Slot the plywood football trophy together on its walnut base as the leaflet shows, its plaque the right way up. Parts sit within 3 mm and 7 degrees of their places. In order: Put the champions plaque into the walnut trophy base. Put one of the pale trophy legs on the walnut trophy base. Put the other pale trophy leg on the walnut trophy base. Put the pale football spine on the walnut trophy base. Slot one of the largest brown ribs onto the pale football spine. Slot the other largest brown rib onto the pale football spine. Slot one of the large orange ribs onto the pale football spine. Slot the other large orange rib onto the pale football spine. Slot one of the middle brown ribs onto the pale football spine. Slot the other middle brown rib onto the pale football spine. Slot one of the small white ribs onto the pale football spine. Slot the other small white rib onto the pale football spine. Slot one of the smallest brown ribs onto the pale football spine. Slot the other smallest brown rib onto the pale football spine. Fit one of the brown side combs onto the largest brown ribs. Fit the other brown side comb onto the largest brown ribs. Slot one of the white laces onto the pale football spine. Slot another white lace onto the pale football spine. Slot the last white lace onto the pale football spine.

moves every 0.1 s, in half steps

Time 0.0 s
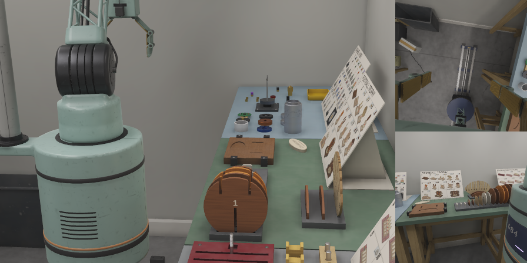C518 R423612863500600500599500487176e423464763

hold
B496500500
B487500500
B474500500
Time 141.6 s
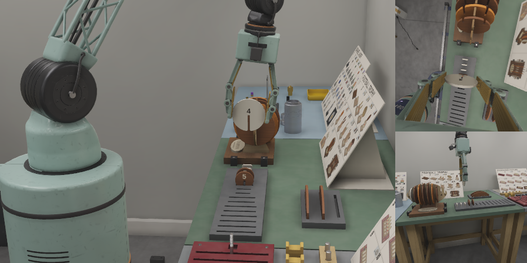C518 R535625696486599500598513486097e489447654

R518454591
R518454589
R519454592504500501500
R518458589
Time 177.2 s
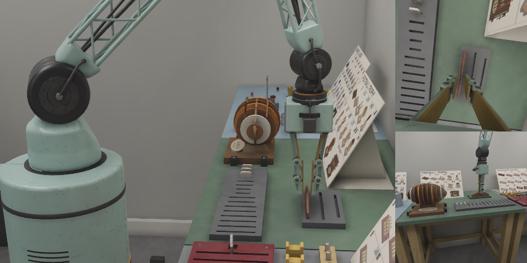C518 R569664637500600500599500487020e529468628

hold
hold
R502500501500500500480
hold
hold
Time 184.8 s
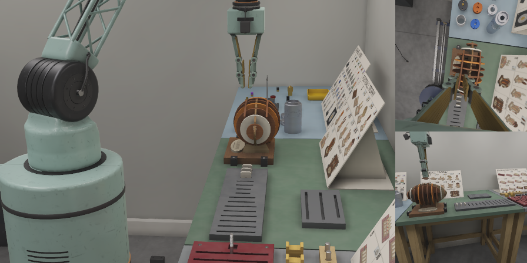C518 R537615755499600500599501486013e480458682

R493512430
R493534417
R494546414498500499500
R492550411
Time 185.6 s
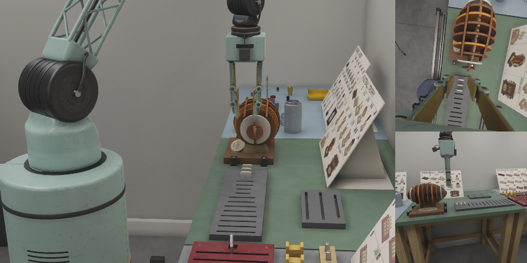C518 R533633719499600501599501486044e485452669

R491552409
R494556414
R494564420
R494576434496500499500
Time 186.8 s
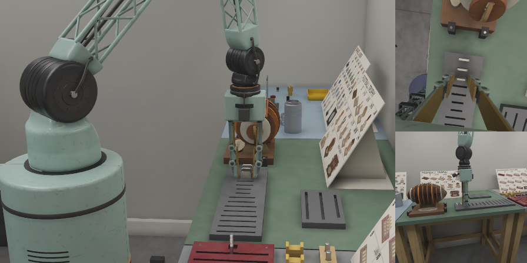C518 R531671692500600500599500486044e509472675

hold
hold
R500500500500500500460
R500500500500500500460
R500500500500500500460
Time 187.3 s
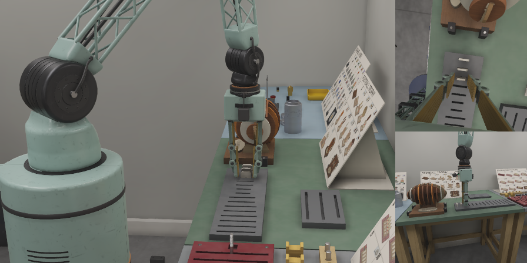C518 R531671692500600500599500486039e509471675

R500500500500500500461
hold
hold
R500498500
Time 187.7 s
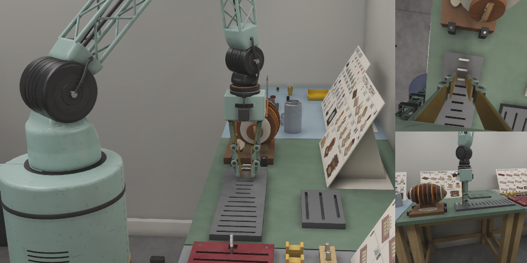C518 R531671692500600500599500486031e509471675

R500490500
R500478500
R499458502
R500438506
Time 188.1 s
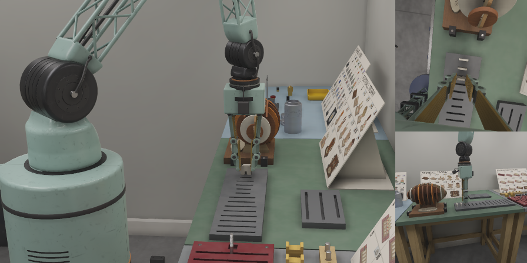C518 R531664693500600500599500486031e506467672

R504418517
R507410531
R510412548
R513422561
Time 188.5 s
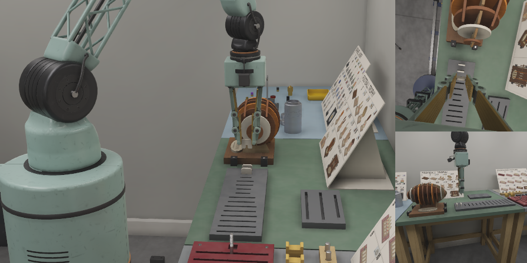C518 R533644700500600500599499486031e493455666

R516434572
R516440581
R517444585
R518446589
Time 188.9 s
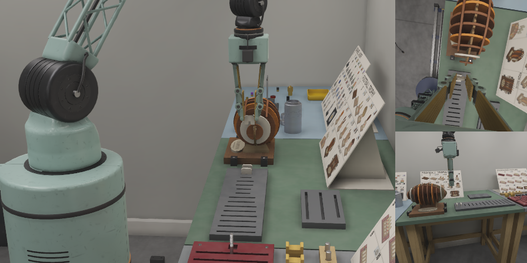C518 R536631718500600499599500486031e486452668

R519448587
R519448587504500501500
R519448587
R519448587
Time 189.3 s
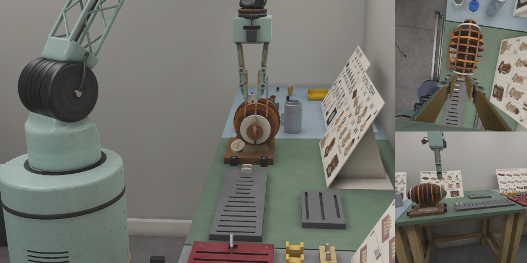C518 R541619737499600499599501486031e483453673

R519450587
R519450587502500501500
R519454587
R516466581504500501500
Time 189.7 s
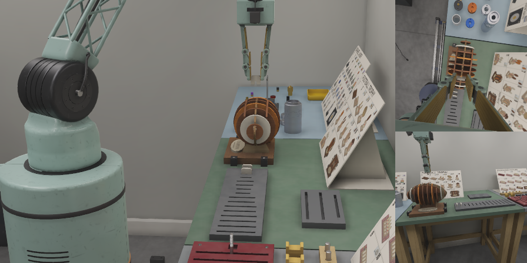C518 R545608755499600499599501486031e483457680

R514492566
R511518552
R507544535
R506556518
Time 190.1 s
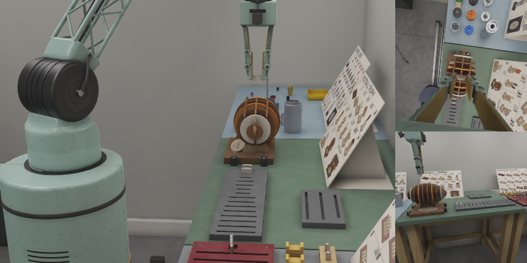C518 R547613765498600499599502486031e486464687

R502550507
R499532502
hold
R500504500500500500500
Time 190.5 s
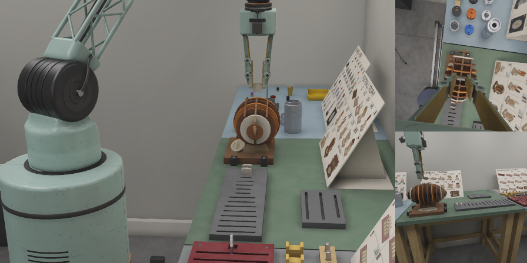C518 R547618765499600501599501486031e487466689

hold
hold
hold
hold
R500508500
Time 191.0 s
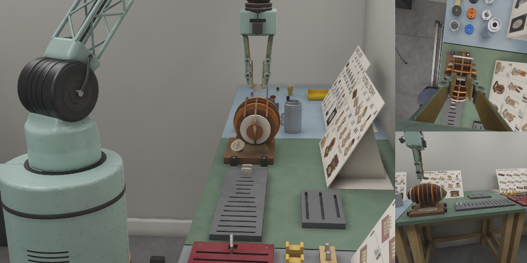C518 R547619765498600500599502486031e488467689

R499516498
R498520499501500498500
R500520500
R500520500
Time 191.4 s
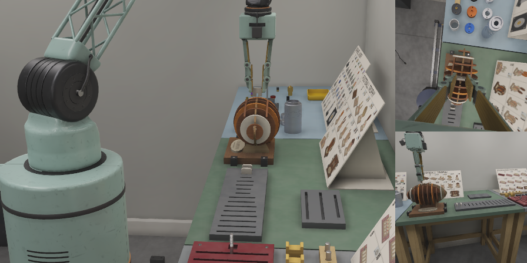C518 R547623765499600500599501486031e488468691

R500520500
R500518500
R500516500
hold
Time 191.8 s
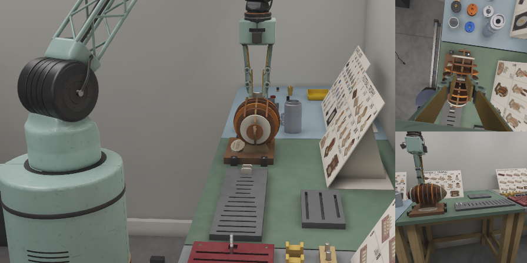C518 R547627765499600500599501486031e489470692

hold
hold
hold
R500500500500500500511
hold
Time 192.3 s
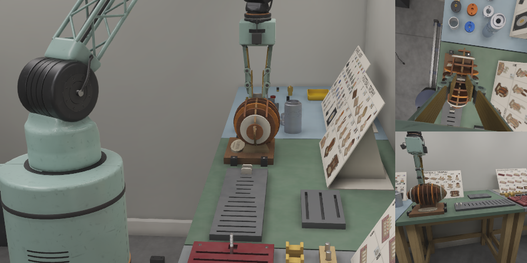C518 R547627765499600501599501486032e489470692

hold
hold
hold
R500490500
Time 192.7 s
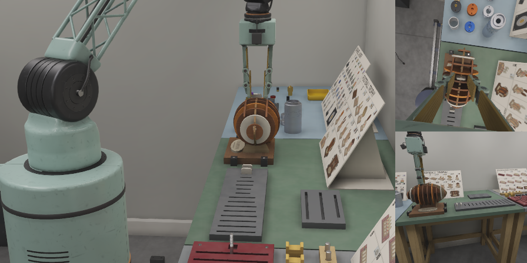C518 R547627765499600500599501486042e489470692

R500476500
R499454496
R499440489
R494446474
